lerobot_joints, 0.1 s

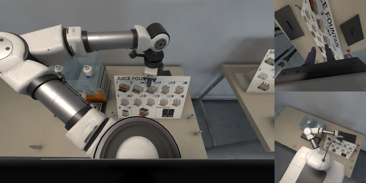R joints -61 109 79 135 69 84 26, 559 -59 304, 0 0 -100, 98 -20 0, 30. Torso joints 670. Base. Head 0 58. Camera 239 0 727, 53 0 -85, 0 -100 0
{"j1.pos": -60.9, "j2.pos": 108.8, "j3.pos": 79.1, "j4.pos": 135.2, "j5.pos": 69.1, "j6.pos": 84.3, "j7.pos": 26.5, "grip.pos": 28, "t1.pos": 669.6, "forward.pos": 0.0, "left.pos": 0.0, "turn_left.pos": 0.0, "pan.pos": 0.0, "tilt.pos": 58.0}

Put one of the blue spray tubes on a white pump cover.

{"j1.pos": -51.6, "j2.pos": 107.0, "j3.pos": 81.4, "j4.pos": 136.2, "j5.pos": 72.0, "j6.pos": 83.8, "j7.pos": 14.8, "grip.pos": 28, "t1.pos": 668.9, "forward.pos": 0.0, "left.pos": 0.0, "turn_left.pos": 0.0, "pan.pos": 0.0, "tilt.pos": 57.9}
